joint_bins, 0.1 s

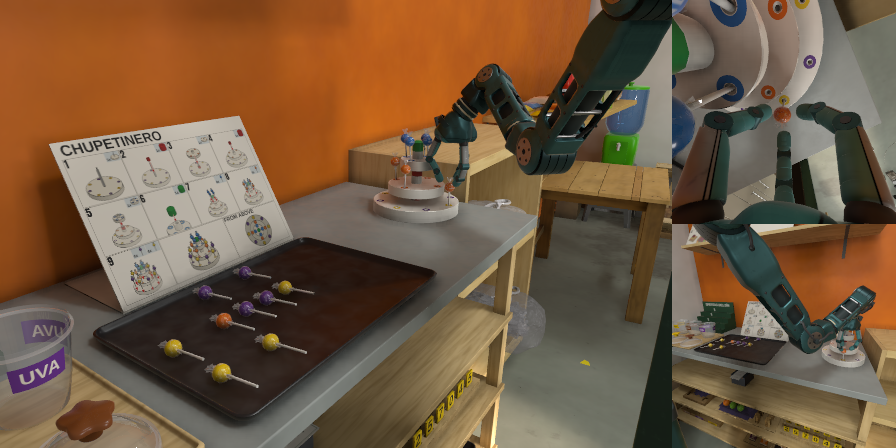R joints 23 31 92 38 -98 126, 553 -125 922, 6 0 -100, -72 -69 -4, 35, tips 0 -26 153, 22 13 153, -22 13 153. Torso joints 681. Base. Camera -341 796 1237, 79 -51 -33, -55 -84 -1

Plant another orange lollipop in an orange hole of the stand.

128 128 128 128 128 128 41 128 130 128 127 127 128 129 127 128 128 128 128 128
